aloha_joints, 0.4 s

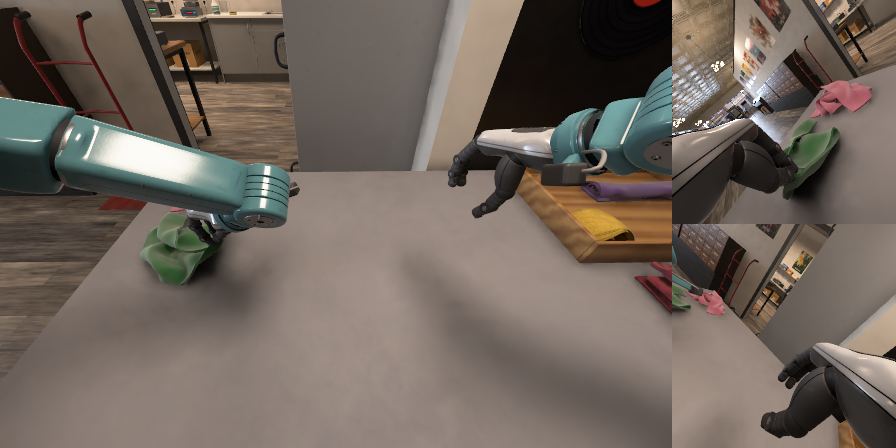R joints 93 63 -61 128 66 -74 52, 513 -203 1043, 18 14 -97, 95 25 21, 48, tips 15 15 124, 21 78 126, 4 78 125. L joints 120 22 -122 105 70 -107 145, 539 234 921, 13 27 -95, -37 -88 -30, 0, tips 13 -43 123, 22 -48 125, 4 -44 123. Torso joints 225. Base. Head 0 43. Camera 186 0 1284, 73 0 -68, 0 -100 0
[2.094, 0.379, -2.126, 1.828, 1.221, -1.873, 2.539, 0.00, 0.013, -0.043, 0.123, 0.022, -0.048, 0.125, 0.004, -0.044, 0.123, 1.622, 1.099, -1.056, 2.235, 1.158, -1.284, 0.900, 0.50, 0.015, 0.015, 0.124, 0.021, 0.078, 0.126, 0.004, 0.078, 0.125, 0.225, 0.000, 0.000, 0.000, 0.000, 0.749]

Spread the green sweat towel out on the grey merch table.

[2.212, 0.393, -2.122, 1.983, 1.163, -1.861, 2.446, 0.00, 0.019, -0.072, 0.108, 0.019, -0.027, 0.114, 0.005, -0.037, 0.119, 1.621, 1.099, -1.057, 2.233, 1.157, -1.283, 0.899, 0.50, 0.015, 0.015, 0.124, 0.021, 0.078, 0.126, 0.004, 0.077, 0.125, 0.225, 0.000, 0.000, 0.000, 0.000, 0.749]
